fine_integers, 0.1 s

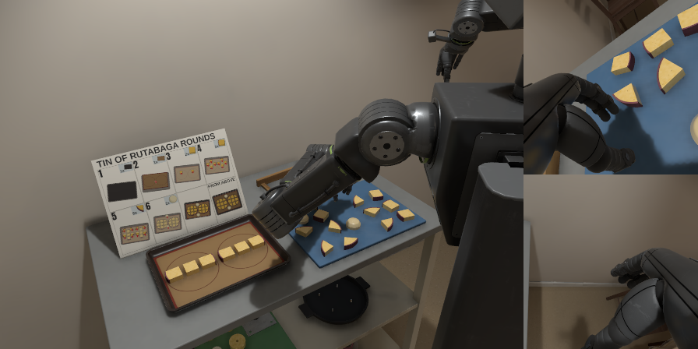R 568 21 430, 0 0 -100, 100 0 0, 81, tips 13 -10 103, 18 89 104, 3 90 105, -11 90 102, -24 88 86. L 467 284 77, -1 1 -100, -83 55 1, 41, tips 13 -13 104, 20 -66 105, 6 -66 105, -8 -34 55, -18 -33 50. Base. Camera -582 280 781, 83 21 -51, 21 -98 -6
56816,2123,42955,22216,22200,-39,8060,1253,-1036,10329,1775,8900,10427,330,8963,10528,-1055,8991,10218,-2367,8785,8576,46675,28384,7709,14865,-27625,-151,4081,1293,-1264,10447,2019,-6597,10512,577,-6613,10516,-823,-3358,5548,-1803,-3280,4978,0,0,0

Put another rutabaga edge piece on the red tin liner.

56816,2108,42945,22219,22211,-50,8060,1252,-1034,10329,1776,8898,10428,330,8961,10528,-1056,8989,10218,-2367,8783,8577,49955,24566,7511,11917,-29081,17,4071,1215,-1299,10447,2018,-6594,10513,574,-6651,10512,-827,-3367,5587,-1740,-3286,4900,-19,-8,-1
